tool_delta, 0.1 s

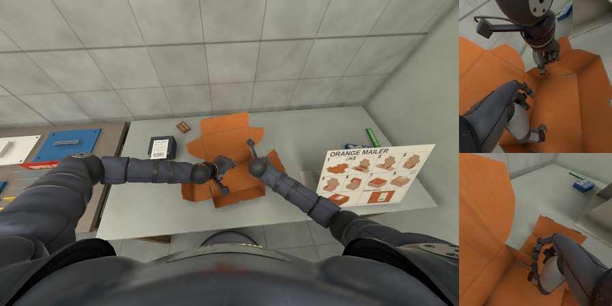R 126 718 382, -34 89 31, 90 21 39, 0, tips 19 34 107, 23 51 106, 7 45 62, -10 43 56, -22 42 51. L -10 687 322, 5 99 11, -67 12 -73, 42, tips 14 -8 119, 16 -86 120, 6 -44 74, -10 -40 66, -21 -39 60. Base. Head 0 58. Camera 766, 0 85 53, 100 0 0

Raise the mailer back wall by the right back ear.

R499500504500499500501t500512493i498494498m500500500r500500500l500500500 L498520459509498500501t500501500i499500500m500500500r500500500l501500500 B500500500
